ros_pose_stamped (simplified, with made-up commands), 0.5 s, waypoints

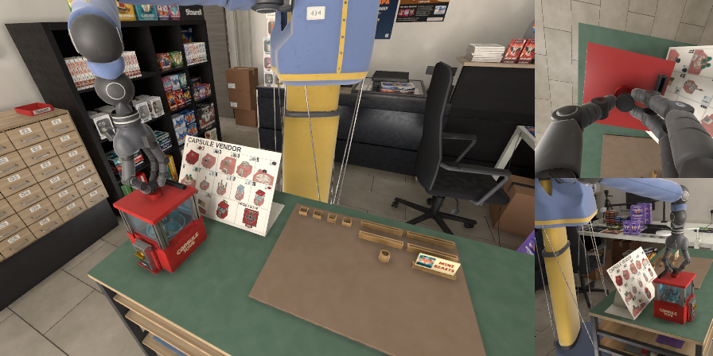R 680 -566 267, -2 1 -100, -95 31 2, 21, tips 0 -23 176, 15 21 178, -15 21 178. Base. Camera 1244 -208 650, -84 -4 -55, -3 100 -2
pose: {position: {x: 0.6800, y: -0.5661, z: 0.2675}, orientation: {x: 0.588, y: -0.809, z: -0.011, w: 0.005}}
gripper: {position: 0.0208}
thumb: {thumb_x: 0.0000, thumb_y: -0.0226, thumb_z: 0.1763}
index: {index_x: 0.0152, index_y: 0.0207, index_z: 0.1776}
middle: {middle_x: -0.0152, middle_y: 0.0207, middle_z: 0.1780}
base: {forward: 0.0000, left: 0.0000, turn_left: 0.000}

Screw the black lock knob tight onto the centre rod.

pose: {position: {x: 0.6779, y: -0.5683, z: 0.2685}, orientation: {x: 0.151, y: -0.988, z: -0.013, w: 0.004}}
gripper: {position: 0.0060}
thumb: {thumb_x: 0.0000, thumb_y: -0.0054, thumb_z: 0.1693}
index: {index_x: 0.0152, index_y: 0.0090, index_z: 0.1735}
middle: {middle_x: -0.0152, middle_y: 0.0077, middle_z: 0.1730}
